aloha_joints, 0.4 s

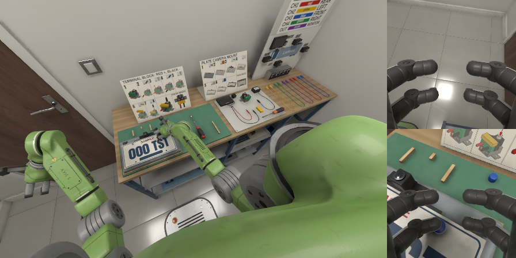R joints -13 -30 74 47 34 -50 77, 611 -14 87, 68 40 -62, 51 -86 0, 24, tips 18 -21 131, 18 20 130, -18 20 131, -18 -20 131. L joints 18 -9 58 74 4 -135 -160, 436 499 216, -10 70 -71, 99 15 0, 30, tips 18 23 130, 18 -23 131, -18 -23 130, -18 23 130. Torso joints 784. Base. Camera 100 -27 760, 52 -22 -82, -39 -92 0
[0.320, -0.160, 1.011, 1.291, 0.067, -2.352, -2.790, 0.24, 0.018, 0.023, 0.130, 0.018, -0.023, 0.131, -0.018, -0.023, 0.130, -0.018, 0.023, 0.130, -0.226, -0.517, 1.300, 0.816, 0.587, -0.867, 1.336, 0.19, 0.018, -0.021, 0.131, 0.018, 0.020, 0.130, -0.018, 0.020, 0.131, -0.018, -0.020, 0.131, 0.784, 0.000, 0.000, 0.000]

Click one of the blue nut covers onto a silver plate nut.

[0.320, -0.161, 1.011, 1.291, 0.067, -2.352, -2.790, 0.24, 0.018, 0.023, 0.130, 0.018, -0.023, 0.130, -0.018, -0.023, 0.130, -0.018, 0.023, 0.130, -0.268, -0.530, 1.289, 0.819, 0.536, -0.823, 1.370, 0.19, 0.018, -0.020, 0.130, 0.018, 0.019, 0.131, -0.018, 0.020, 0.131, -0.018, -0.020, 0.131, 0.784, 0.000, 0.000, 0.000]
